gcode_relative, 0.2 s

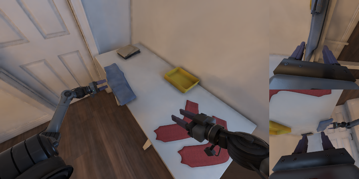R 476 -4 172, 24 78 -57, -95 30 0, 46. L 450 573 -2, 95 -30 -7, -7 2 -100, 62. Base. Head 40 52. Camera 217 48 579, 47 40 -79, 64 -77 0

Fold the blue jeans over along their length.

T2 G91 G1 X21.7 Y-3.6 Z0.0
